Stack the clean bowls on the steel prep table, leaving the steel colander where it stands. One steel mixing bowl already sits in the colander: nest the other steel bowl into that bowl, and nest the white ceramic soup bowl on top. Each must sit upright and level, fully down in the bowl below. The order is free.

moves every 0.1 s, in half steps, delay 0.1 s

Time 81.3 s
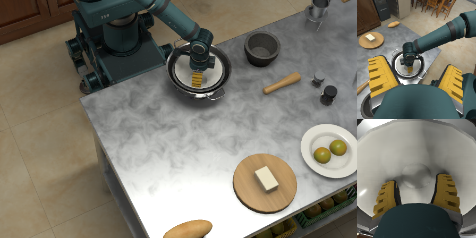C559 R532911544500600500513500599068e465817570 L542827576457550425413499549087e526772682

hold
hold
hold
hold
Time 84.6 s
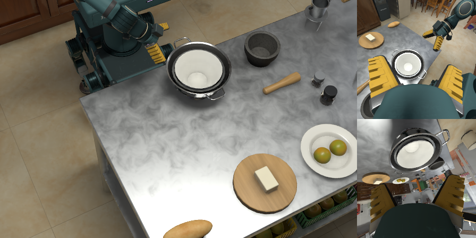C559 R500863539566574509507482598087e399792571 L542827576457550425413499549087e526772682

hold
hold
hold
hold
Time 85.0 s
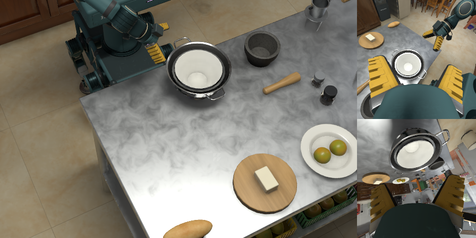C559 R500863539566574509507482598087e399792571 L542827576457550425413499549087e526772682

done
